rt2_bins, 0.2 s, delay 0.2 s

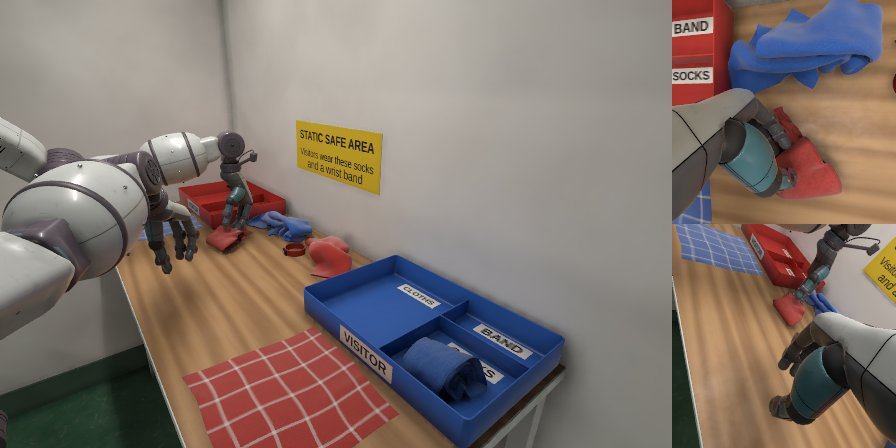R 511 -54 97, 0 1 -100, 70 71 1, 42, tips 21 26 153, 30 89 155, 6 89 155. L 730 196 55, -55 -38 -74, -61 -43 67, 30, tips 21 -32 153, 30 -83 155, 6 -83 154. Base. Camera 382 -884 477, 54 76 -36, 82 -57 1

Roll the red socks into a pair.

0 128 128 128 128 128 128 164 128 128 128 128 128 128 128 128 128 131 129 136 135 119 129 149 128 133 128 128 123 128 128 123 128 128 128 128
